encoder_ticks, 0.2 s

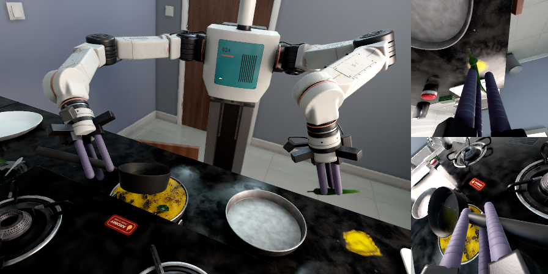R joints 89 53 89 74 111 48 101, 835 -268 141, 56 60 -57, 83 -46 33, 33. L joints 113 30 61 77 -52 -110 -30, 725 281 126, 7 40 -91, -96 28 5, 20. Torso joints 704. Camera 1270 8 518, -87 -9 -49, -15 98 10
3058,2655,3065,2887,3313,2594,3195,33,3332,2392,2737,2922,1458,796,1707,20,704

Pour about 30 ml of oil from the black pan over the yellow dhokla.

3024,2680,3093,2923,3337,2530,3168,0,3333,2393,2736,2923,1458,796,1708,17,704
